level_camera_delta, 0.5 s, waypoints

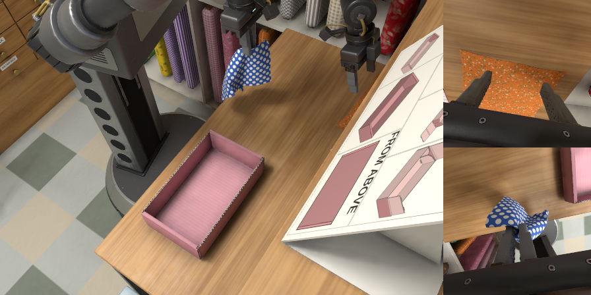R 12 670 732, 8 100 -5, -58 0 -82, 8. L 304 811 748, 21 97 -15, 63 -2 78, 78. Base. Camera 887, -6 83 56, 100 8 0

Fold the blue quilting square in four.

R509527510492500489496 L500500500
